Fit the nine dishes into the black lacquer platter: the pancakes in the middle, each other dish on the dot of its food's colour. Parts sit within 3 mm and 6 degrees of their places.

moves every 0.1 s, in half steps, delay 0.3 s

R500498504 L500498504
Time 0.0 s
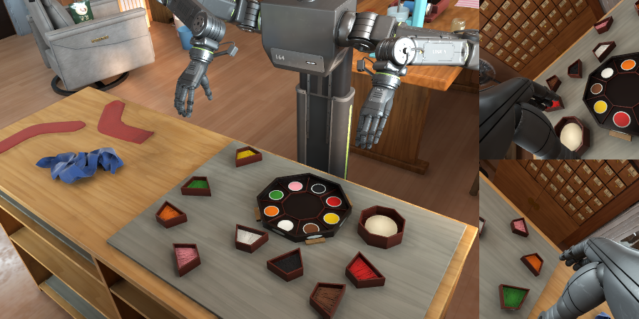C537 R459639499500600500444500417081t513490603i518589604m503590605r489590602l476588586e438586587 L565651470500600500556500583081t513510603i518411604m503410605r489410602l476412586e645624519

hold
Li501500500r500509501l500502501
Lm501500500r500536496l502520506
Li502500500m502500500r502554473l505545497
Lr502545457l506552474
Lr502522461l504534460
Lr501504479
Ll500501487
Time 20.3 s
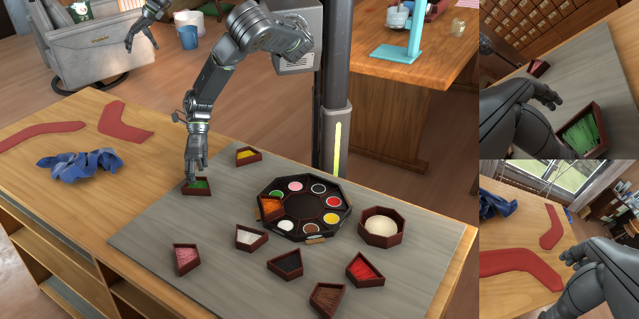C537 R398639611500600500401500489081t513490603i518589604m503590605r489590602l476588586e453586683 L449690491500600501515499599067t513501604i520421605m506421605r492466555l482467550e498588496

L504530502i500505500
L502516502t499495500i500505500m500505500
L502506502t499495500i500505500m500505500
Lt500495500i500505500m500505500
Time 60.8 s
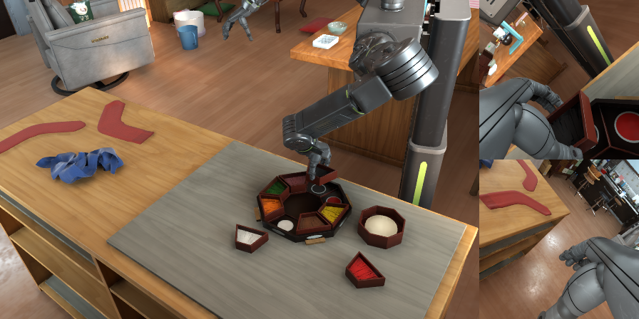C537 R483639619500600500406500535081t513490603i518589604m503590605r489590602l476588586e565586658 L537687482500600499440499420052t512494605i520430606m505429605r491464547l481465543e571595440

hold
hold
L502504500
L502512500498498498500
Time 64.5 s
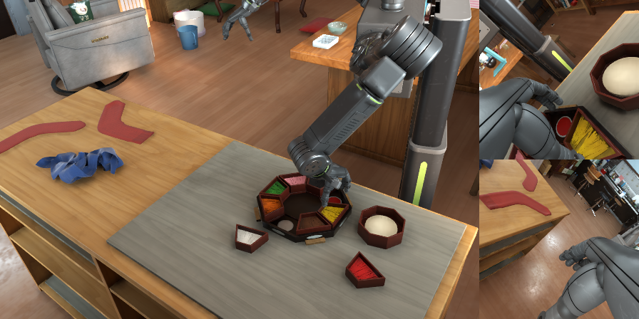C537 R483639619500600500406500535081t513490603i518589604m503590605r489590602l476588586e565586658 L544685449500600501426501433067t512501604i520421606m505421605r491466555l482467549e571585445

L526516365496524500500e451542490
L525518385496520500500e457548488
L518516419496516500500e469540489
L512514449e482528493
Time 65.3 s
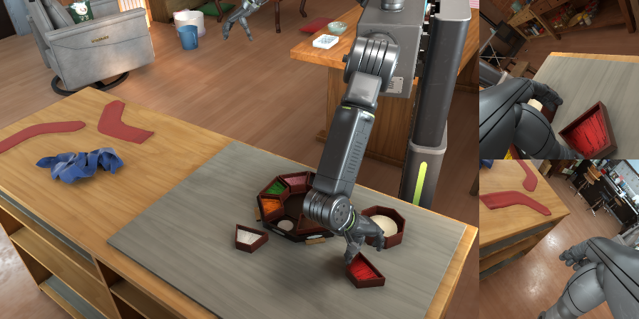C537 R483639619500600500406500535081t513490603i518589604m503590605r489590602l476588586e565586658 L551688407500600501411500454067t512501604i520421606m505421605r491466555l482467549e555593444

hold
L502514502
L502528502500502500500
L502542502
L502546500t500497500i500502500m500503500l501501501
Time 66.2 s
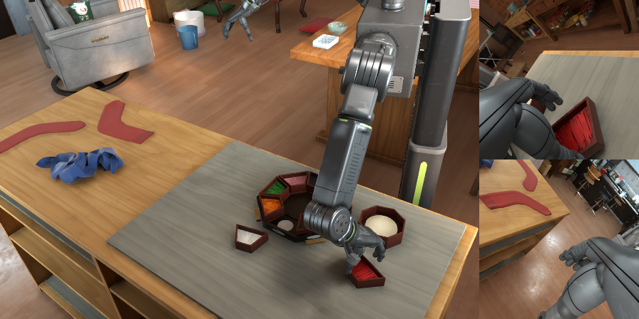C537 R483639619500600500406500535081t513490603i518589604m503590605r489590602l476588586e565586658 L552696405500600500410500455066t512500604i520421606m505421605r491466555l482467550e553599442

Lt500495500i500504500m500505500
Lt500501500i500504500m501500500
Lt500498500i499500500m500501500
Lt501490500i499502500m500504499r500500499l500499499
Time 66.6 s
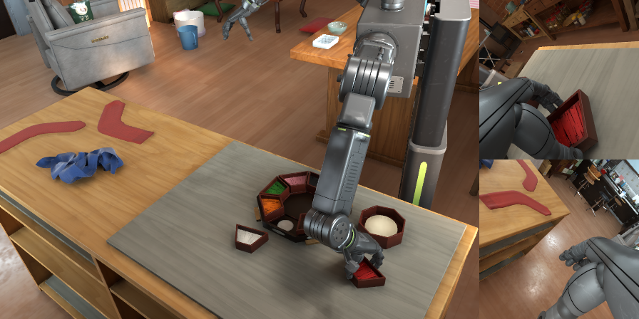C537 R483639619500600500406500535081t513490603i518589604m503590605r489590602l476588586e565586658 L551700405500600500410500456056t512495604i520426606m505427605r491466555l482468550e553601441

L504490502t501483499i499505500m500508499r500500497l500500498
L504478502t501482499i500507500m500509499l501500498
L502458502t500482498i500509499m500510498l501500498
L502444504r500500498l501500498
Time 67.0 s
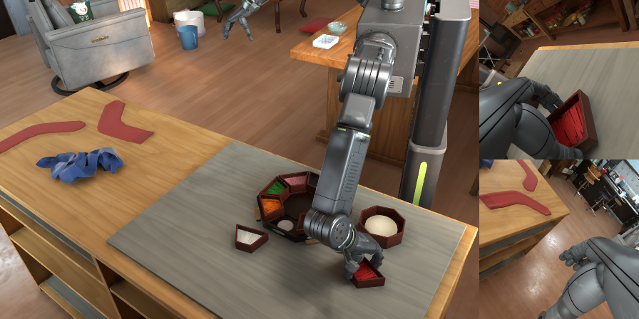C537 R483639619500600500406500535081t513490603i518589604m503590605r489590602l476588586e565586658 L551700405500600500410500456055t512495604i520427606m505428605r491466555l482467550e553601441

L501438516500502500500r500500498l500500498
L500440534500504500500r500500498l500500498
L497452568500510500500
L495466598500514500500t501482498r500500498l500500498
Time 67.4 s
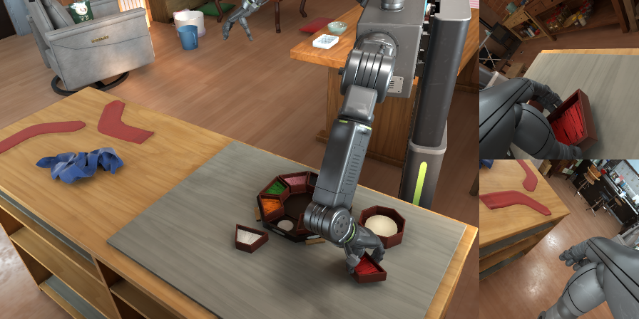C537 R483639619500600500406500535081t513490603i518589604m503590605r489590602l476588586e565586658 L552694406500600500410500456052t512493605i520428605m506428605r492466552l483467548e554597442

L494482624500518500500
L493492639502520500500
L491498647502520500500r500499498l500499499
L491500649502520500500
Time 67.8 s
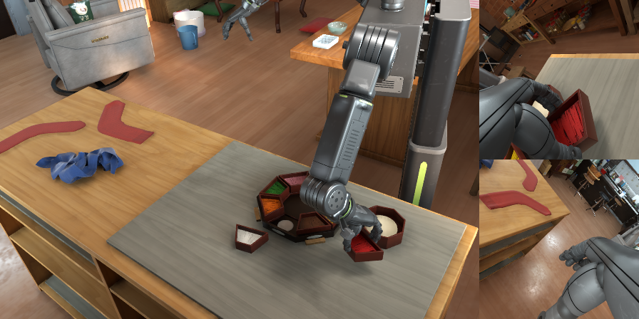C537 R483639619500600500406500535081t513490603i518589604m503590605r489590602l476588586e565586658 L551686415500600499408499461052t512493604i520429605m506429605r492466550l482467546e556585447

L491504649502520500500
L493506645502520500500
L494508630502520500500r500499499l500499499
L497510608502516500500
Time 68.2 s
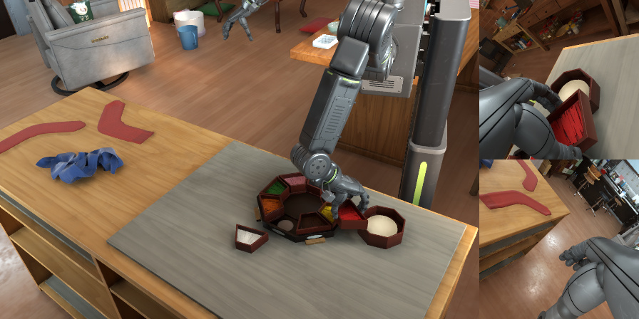C537 R483639619500600500407500535081t513490603i518589604m503590605r489590602l476588586e565586658 L548685440500600499404500472052t512493604i520428605m506429605r492466548l482466544e554576455

L498510576502510500500
L500508546
L501504520502502502500
L502500508
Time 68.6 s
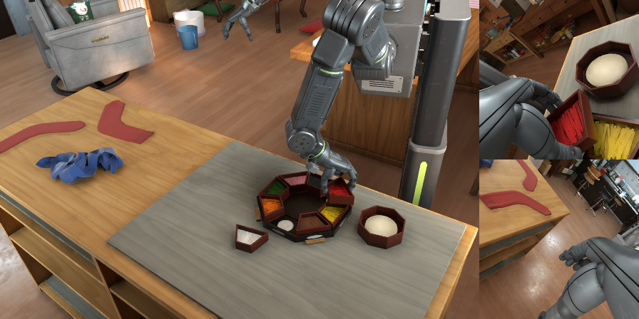C537 R483639619500600500406500535081t513490603i518589604m503590605r489590602l476588586e565586658 L546686462500600499401500484052t512493604i520428605m506429605r492465547l482465543e548573459

hold
L502498502502500500500
hold
hold
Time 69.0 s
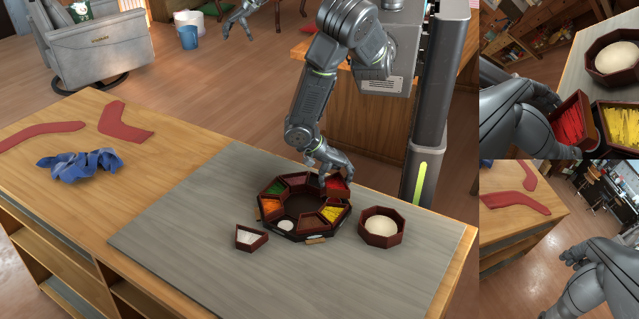C537 R483639619500600500406500535081t513490603i518589604m503590605r489590602l476588586e565586658 L546687468500600499401500486052t512493604i520428605m506429605r492465547l482465543e546574460

L500506500
L500514500500502502500
L498524500
L500530502
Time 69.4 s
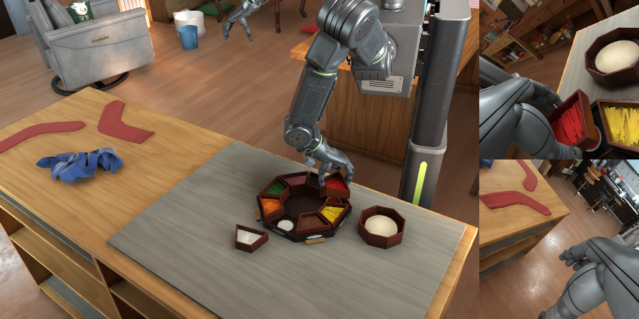C537 R483639619500600500406500535081t513490603i518589604m503590605r489590602l476588586e565586658 L546687468500600500401500486052t512493604i520428605m506429605r492465547l482465543e546574459

L502530502
L504526502
L506520502
L506516502
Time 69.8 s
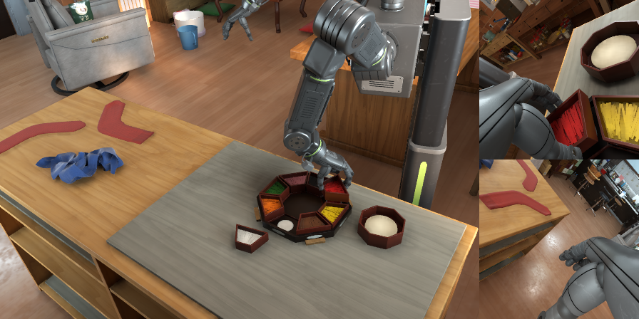C537 R483639619500600500406500535081t513490603i518589604m503590605r489590602l476588586e565586658 L545691468500600501401500487052t512493604i520428605m506429605r492465547l482465543e544578458

L506514502
L504512500t501487499i500506500m499507499r500499500
L504510500t500495500i500502500m500502500r500499500
L502508500t500501500i500499500m500499500r500501500
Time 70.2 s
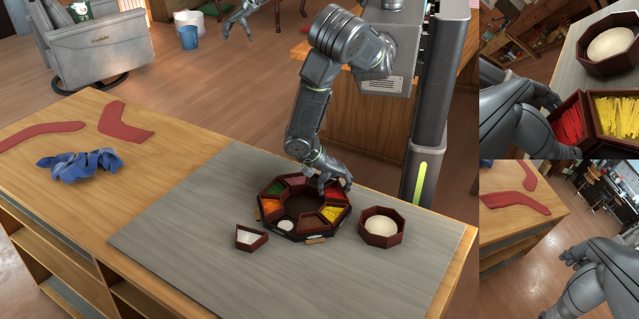C537 R483639619500600500406500535081t513490603i518589604m503590605r489590602l476588586e565586658 L546695468499600500401499487052t512493604i520428605m506429605r492465547l482465543e541581456

Li500498500m500498500r500501500
Lt500501500i500498500m500498500
Lt500502500i500497500m500498500
Lt500505500i500495500m500495500r500500501l500500501
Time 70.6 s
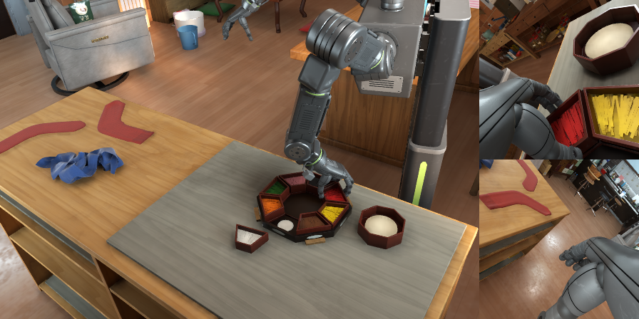C537 R483639619500600500406500535081t513490603i518589604m503590605r489590602l476588586e565586658 L546698468499600501401499487054t512495604i520428605m505428605r492464547l482465543e540583456

Lt500505500i500495500m500495500r500502502l501502502
Lm500496500r500501505l501502504
Lr500501504l500501503
L502492502l500500502
L502484502r500500502l500500501
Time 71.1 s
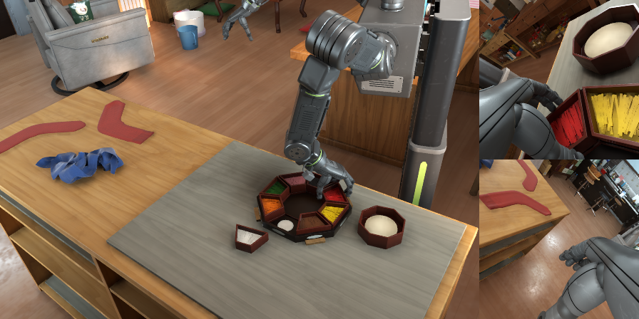C537 R483639619500600500406500535081t513490603i518589604m503590605r489590602l476588586e565586658 L546698468499600500401499487065t512500604i520422605m505422605r492466549l482466544e540584455

L502468500l500500501
L502456500r500500502l500500501
L494448496500510500500l500500501
L482446491500522500500r500500502l501500503
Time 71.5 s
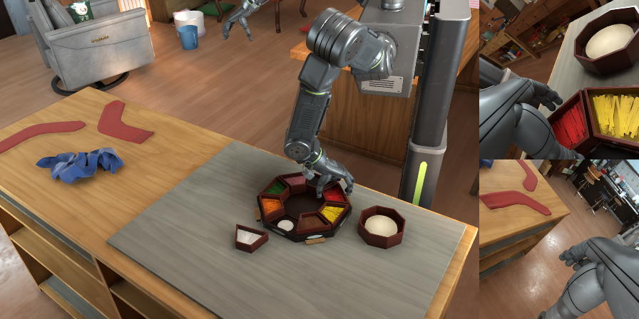C537 R483639619500600500406500535081t513490603i518589604m503590605r489590602l476588586e565586658 L546696468499600500401499487067t512501604i520421605m505421605r492466553l482467547e541583456

L457456478500546500500
L432468463500570500500
L410484450498594500500
L395492443498608500500
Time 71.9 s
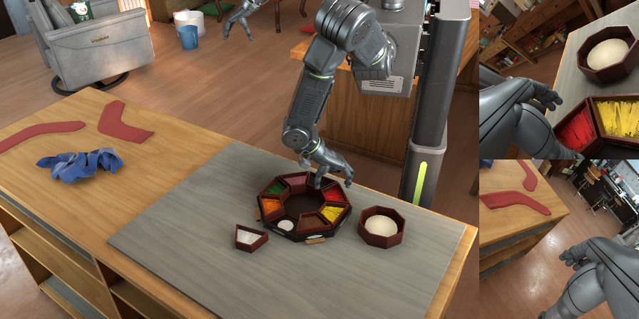C537 R484639619500600500406500535081t513490603i518589604m503590605r489590602l476588586e565586658 L544688467499600501400499495067t512501604i520421605m505421605r492467555l482467549e545576459

L387498441498616500500
L385498439498618500500
L385500439498620502500e479506513
L385500439500620502500e484504509
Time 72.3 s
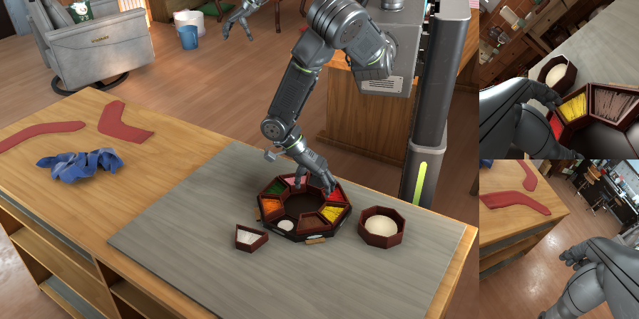C537 R483639619500600500406500535081t513490603i518589604m503590605r489590602l476588586e565586658 L528685458500600501413500549067t512501604i520421605m505421605r492466555l482467550e541575462

L387504439500620502500e490506502
L387508439500618502500
L399516445498608502500
L412518452498594502500
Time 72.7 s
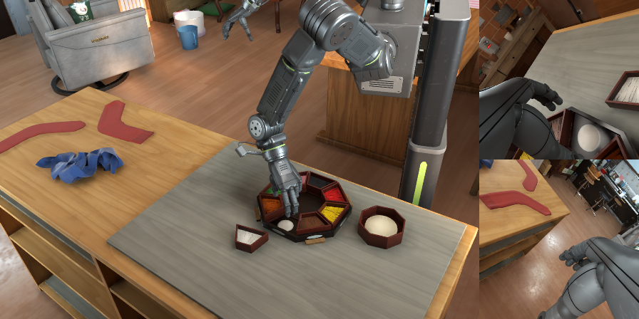C537 R483639619500600500406500535081t513490603i518589604m503590605r489590602l476588586e565586658 L507685447501600501467499594067t512501604i520421605m505421605r492466555l482467550e537576463

L438516465498570502500
L463514480500544502500
L484508491500522502500
hold
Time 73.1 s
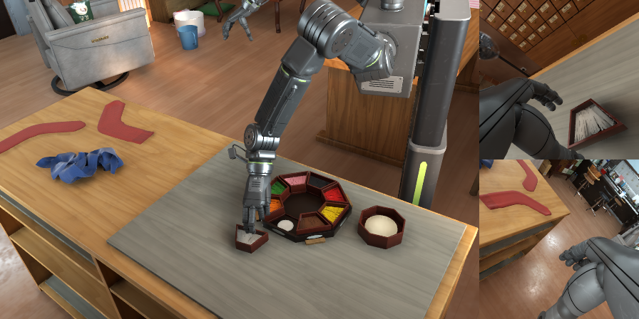C537 R483639619500600500406500535081t513490603i518589604m503590605r489590602l476588586e565586658 L490688437501600500528499596067t512501604i520421605m505421605r492466555l482467550e537579461

hold
hold
L504514500500500502500
L504528500500502502500
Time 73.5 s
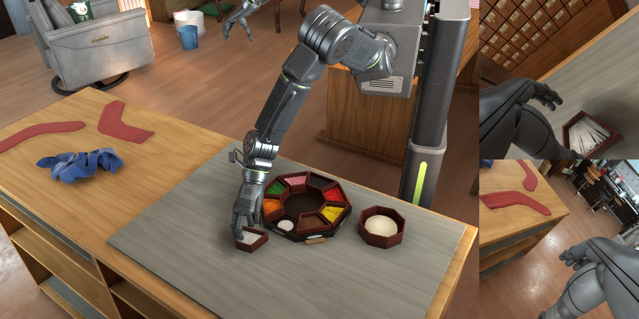C537 R483639619500600500406500535081t513490603i518589604m503590605r489590602l476588586e565586658 L486689435501600500542500591067t512501604i520421605m505421605r492466555l482467550e537582459

L504542500
L502546502t500497500i500504500m500503500
L502540502t500495500i500506500m500505500
L504530502t500495500i500506500m500505500
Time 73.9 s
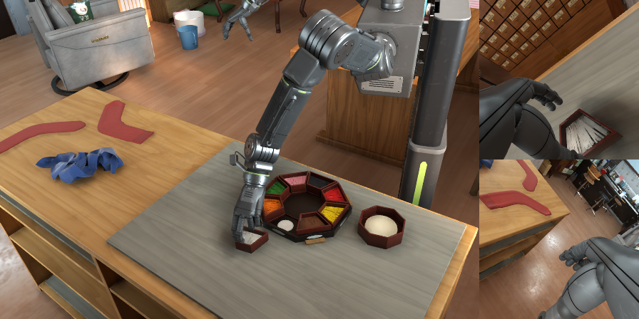C537 R483639619500600500406500535081t513490603i518589604m503590605r489590602l476588586e565586658 L486692435500600500542500591067t512501604i520421605m505421605r492466555l482467550e537584457

L504516502t500495500i500506500m500505500
Lt500495500i500506500m500505500
Lt500495500i500506500m500505500
Lt501500500i499500500m500502500
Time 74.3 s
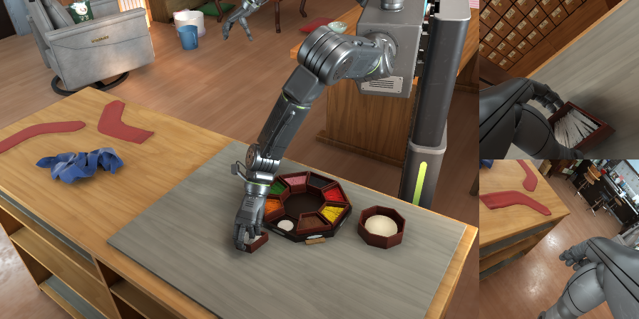C537 R483639619500600500406500535081t513490603i518589604m503590605r489590602l476588586e565586658 L486699435500600500542500591058t512497604i520427605m505426605r492466555l482467550e536591454

Lt501493500i499503500m500502500l500500499
Lt501485500i499506500m500504500r500500498l500500498
L502488500t501480499i500509500m500507499e496490508
L502476500r500500497l500500498e497478514
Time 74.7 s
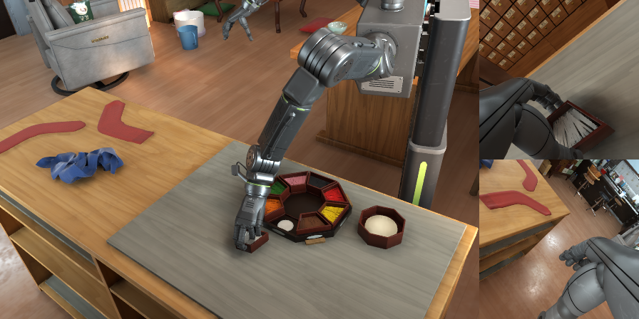C537 R483639619500600500406500535081t513490603i518589604m503590605r489590602l476588586e565586658 L486700435500600500542500591055t512496604i520429605m505429605r492466555l482467550e536592453

L504458500i499510499m500509498l501500498e501462522
L504444502500498500500t500483498r500500498e505452528
L508438504500488500500r500500498l500500498e504448534
L510438506500476500500r500500498l500500498
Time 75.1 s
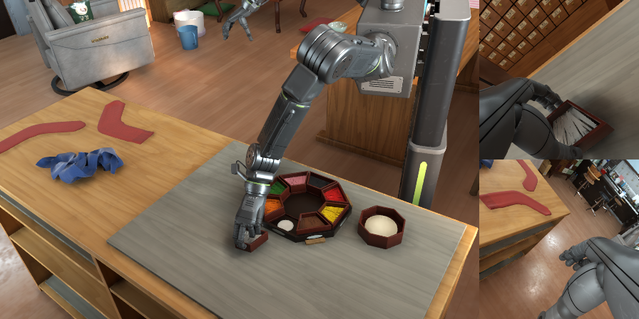C537 R483639619500600500406500535081t513490603i518589604m503590605r489590602l476588586e565586658 L486698435500600500542500591052t513494605i520429605m506429605r492466553l482467548e536590454

L516452509500452500500
L523466513500428500500t501482499r500500498l500500498
L531484517500410500500
L535492516500398500500
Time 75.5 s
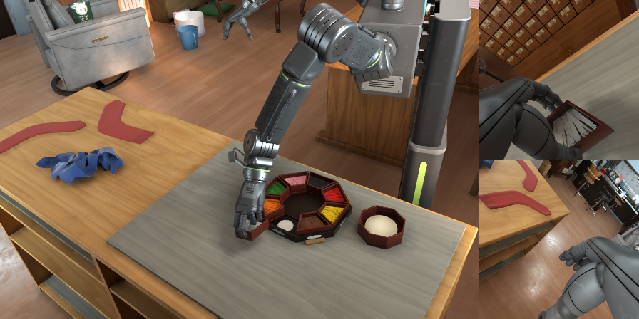C537 R483639619500600500406500535081t513490603i518589604m503590605r489590602l476588586e565586658 L487687435499600500534500594052t512494604i520430605m506429605r492467550l482467546e537581460

L537498518500394498500r499499499l500499499
L537500518500392498500
L537500520500390498500e476530497
L537498518500390500500e472522509
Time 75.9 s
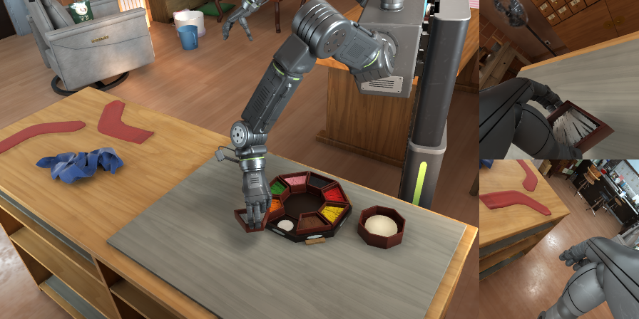C537 R483639619500600500406500535081t513490603i518589604m503590605r489590602l476588586e565586658 L492685438499600500481500598052t512494605i520430605m506429605r492467549l482467544e534580463

L537498518500390500500i500509500m499508499r500499499l500499499e471516515
L537498518500392500500e475514515
L537498518500392498500e477514513
L535500518502392500500e486514503
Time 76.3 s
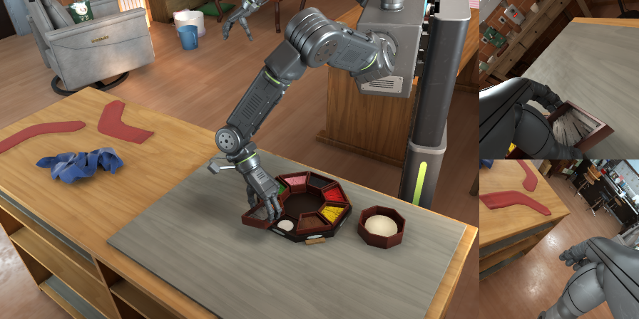C537 R483639619500600500406500535081t513490603i518589604m503590605r489590602l476588586e565586658 L498685441499600499425500566052t512494605i520430605m506429605r491466548l482466544e530584463

L535500516502390500500e501514486
L537500516500390500500
L537502516500390500500
L535506516500394500500
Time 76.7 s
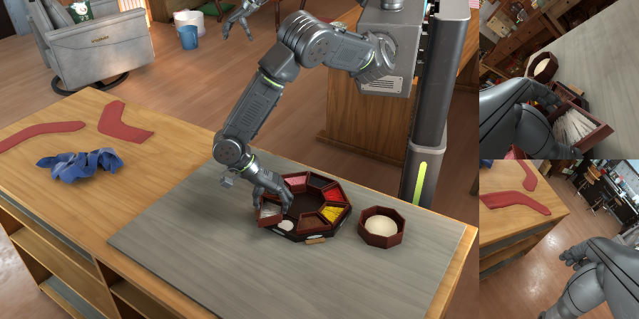C537 R483639619500600500406500535081t513490603i518589604m503590605r489590602l476588586e565586658 L503685444500600499400500506052t512494605i520429606m505429605r492465547l482465543e527586465

L533508514502406500500
L529510513502422498500
L518508509500446500500
L512506505500468500500
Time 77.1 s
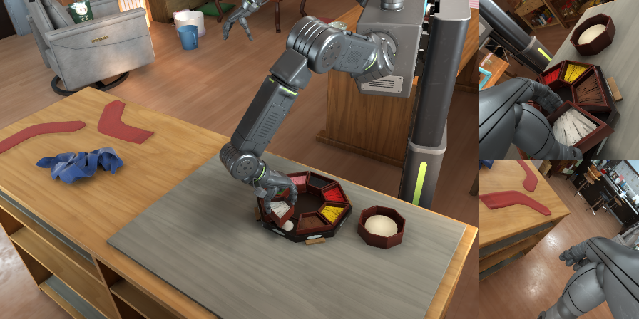C537 R483639619500600500406500535081t513490603i518589604m503590605r489590602l476588586e565586658 L509686447500600499417500444052t512494605i520429606m505429605r492465547l482465543e531587460

L506502504
hold
hold
hold
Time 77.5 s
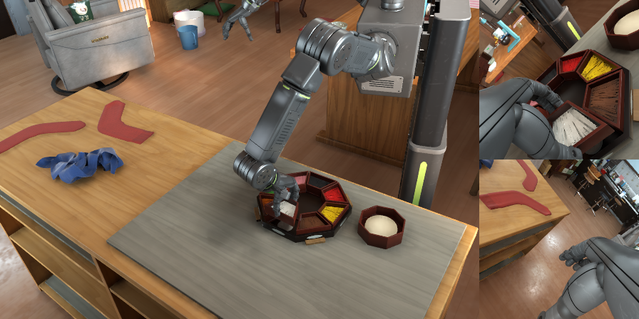C537 R483639619500600500406500535081t513490603i518589604m503590605r489590602l476588586e565586658 L512687448500600500439500421052t512494605i520429606m505429605r492465547l482465543e535587456

hold
L504504502
L506512504498498500500
L506524506e488516501
L504530504
L502530502
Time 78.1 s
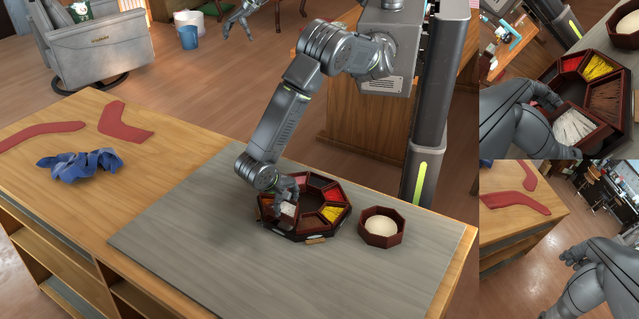C537 R483639619500600500406500535081t513490603i518589604m503590605r489590602l476588586e565586658 L512688449500600500439500421052t512494605i520429606m505429605r492465547l482465543e535587456

L500524500
L500518498
L502516498
L502514500
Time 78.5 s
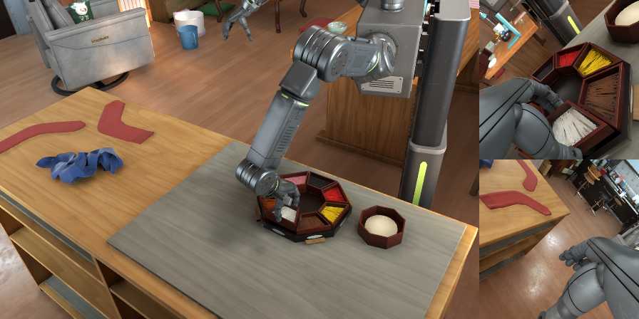C537 R483639619500600500406500535081t513490603i518589604m503590605r489590602l476588586e565586658 L512693449501600499440500420052t512494605i520429606m505429605r492465547l482465543e534590456

L502512500t501486499i499507499m500506499r500499500
L502510502t500495500i500502500m500502500
L502506502t500501500i500499500m500499500r500501500
Lt500501500i500499500m500499500r500501500
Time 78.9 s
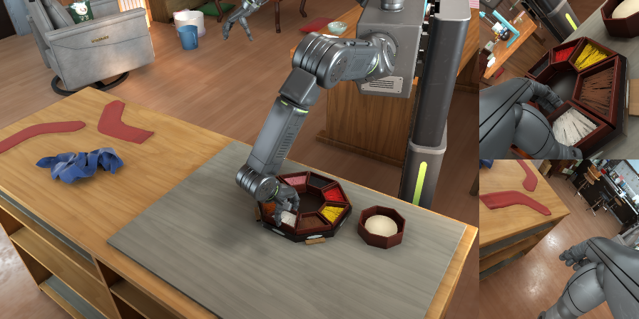C537 R483639619500600500406500535081t513490603i518589604m503590605r489590602l476588586e565586658 L512696449501600499440500420052t512494605i520429606m505429605r492465547l482465543e533593454

Lt500502500i500498500m500498500
Lt500502500i500498500m500498500
Lt500505500i500494500m500494500r500500501l500500501
Li500494500m500494500r500500503
Lr500501503l500502504
Lt501501500r500501506l500501503
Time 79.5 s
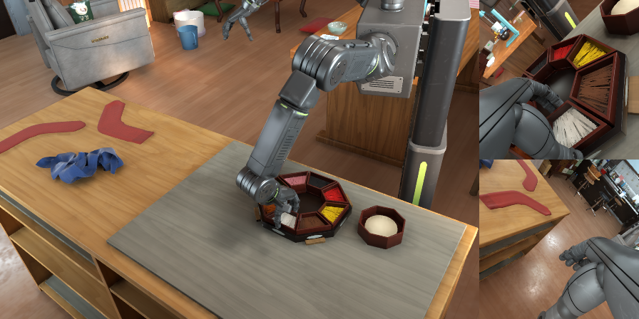C537 R483639619500600500406500535081t513490603i518589604m503590605r489590602l476588586e565586658 L512698449501600499440500420058t512497605i520427605m505427605r492465547l482465543e533595454

L504492500l501502505
L504482500
L504466500r500500502l501501503
L504454502
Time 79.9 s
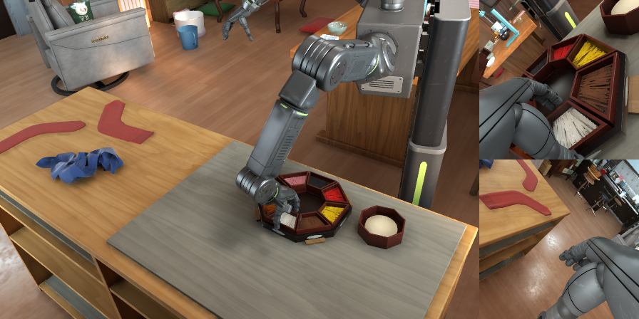C537 R483639619500600500406500535081t513490603i518589604m503590605r489590602l476588586e565586658 L512698449501600499440500420068t512501605i520421605m505421605r492466551l482466546e533595454

L512446499496500504500
L526446493488500509500t500499500i500501500m500502500
L547452486479500515500t500493500i500507500m500507500
L571464479471498521500t500488500i500511500m500512500
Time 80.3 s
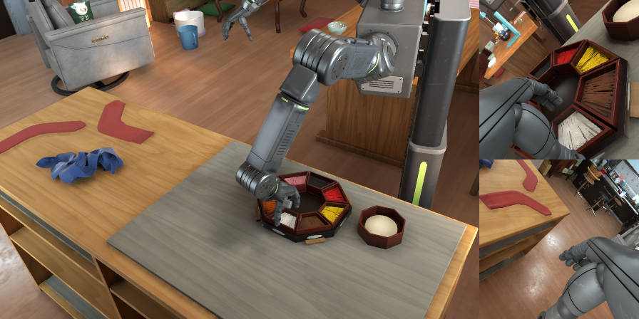C537 R483639619500600500406500535081t513490603i518589604m503590605r489590602l476588586e565586658 L512693449500600499440500420068t513501605i520421605m505421605r492467555l482468549e534591455

L581476474467498526500t500489500i500511500m500512500
L579484474467498526500t500489500i500511500m500512500
L561490481475500519500t500490500i500512500m500512500
L539494488483500513500t500490500i500510500m500505500
